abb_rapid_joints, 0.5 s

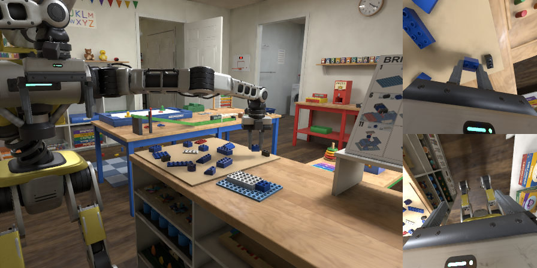R joints 109 11 -77 111 -66 98 -76, 278 20 1049, 0 0 -100, 0 -100 0, 110. L joints 93 41 105 54 -102 -78 -132, 263 716 852, 0 0 -100, 62 78 0, 30. Torso joints 356. Base. Camera 924 -102 1144, -76 61 -23, 63 78 1
T_ROB_R: MoveAbsJ [109.1,11.2,-77.3,111.2,-66.4,97.8,-76.3], vmax, fine, tool0;
T_ROB_R: g_MoveTo 110.0;
T_ROB_L: MoveAbsJ [93.2,41.1,104.5,54.1,-101.7,-77.9,-132.0], vmax, fine, tool0;
T_ROB_L: g_MoveTo 30.5;
Set_torso [356.1];
Set_base [0.0,0.0,0.0];

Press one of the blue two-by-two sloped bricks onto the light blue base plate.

T_ROB_R: MoveAbsJ [108.8,11.3,-77.6,111.5,-66.7,97.5,-76.2], vmax, fine, tool0;
T_ROB_L: MoveAbsJ [100.9,17.7,101.2,79.9,-103.3,-77.8,-150.0], vmax, fine, tool0;
T_ROB_L: g_MoveTo 0.5;
Set_torso [358.9];
Set_base [0.0,-0.1,0.0];
